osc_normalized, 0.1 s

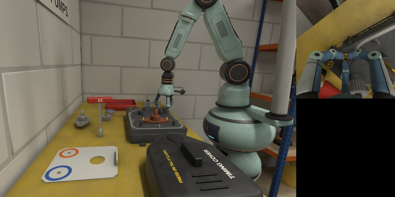R 291 -114 910, 0 -1 -100, 86 50 0, 11, tips 0 -13 133, 12 7 133, -13 7 133. Base. Camera 555 743 1161, -19 -96 -21, -98 18 5

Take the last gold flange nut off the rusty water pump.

[0.000, 0.000, 0.000, 0.000, 0.000, 0.000, 0.82, 0.000, -0.019, 0.007, 0.025, 0.015, 0.010, -0.025, 0.015, 0.010, 0.000, 0.000, 0.000]
